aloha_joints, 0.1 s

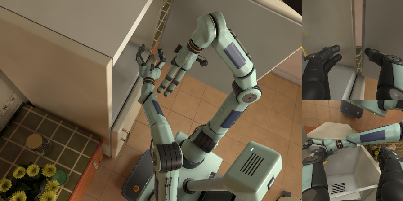R joints -87 -2 -60 62 -70 148 -140, 395 -232 653, 15 28 -95, -22 95 24, 152, tips 0 -92 177, 15 90 178, -15 90 178. L joints -61 47 -17 95 145 44 -83, 568 -420 452, 48 -88 0, -88 -48 1, 70, tips 0 47 176, 15 -45 178, -15 -45 179. Torso joints 537. Camera 329 263 1471, 8 -39 -92, -83 -53 16
[-1.059, 0.822, -0.303, 1.656, 2.524, 0.773, -1.446, 0.46, 0.000, 0.047, 0.176, 0.015, -0.045, 0.178, -0.015, -0.045, 0.179, -1.523, -0.035, -1.041, 1.082, -1.227, 2.587, -2.449, 1.00, 0.000, -0.092, 0.177, 0.015, 0.090, 0.178, -0.015, 0.090, 0.178, 0.537]

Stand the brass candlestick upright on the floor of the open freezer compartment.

done
